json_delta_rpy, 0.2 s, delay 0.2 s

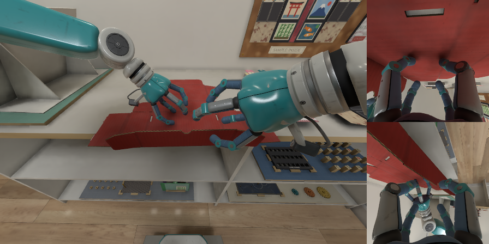R 342 -59 909, 47 54 -70, -35 84 41, 62, tips 0 -38 124, 38 0 123, 0 37 123, -37 0 123. L 467 15 834, -2 -63 -77, 72 53 -45, 56, tips 0 37 124, 40 0 125, 0 -32 123, -32 0 123. Base. Head 0 42. Camera 160 0 1063, 74 0 -67, 0 -100 0

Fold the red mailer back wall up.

{"right": {"position": {"x": -1.5, "y": -18.0, "z": 5.1}, "rotation": {"roll": 3.9, "pitch": 3.6, "yaw": -3.3}, "grip": 0.68, "thumb": {"thumb_x": 0.0, "thumb_y": -6.3, "thumb_z": 0.0}, "index": {"index_x": 5.8, "index_y": 0.0, "index_z": 0.1}, "middle": {"middle_x": 0.0, "middle_y": 6.2, "middle_z": 0.1}, "ring": {"ring_x": -6.2, "ring_y": 0.0, "ring_z": 0.1}}, "left": {"position": {"x": -2.8, "y": 0.2, "z": 2.0}, "rotation": {"roll": 3.2, "pitch": 0.1, "yaw": 0.0}, "grip": 0.61, "thumb": {"thumb_x": 0.0, "thumb_y": 3.0, "thumb_z": -1.0}, "index": {"index_x": 3.8, "index_y": 0.0, "index_z": -1.2}, "middle": {"middle_x": 0.0, "middle_y": -5.9, "middle_z": 0.1}, "ring": {"ring_x": -6.5, "ring_y": 0.0, "ring_z": 0.1}}}
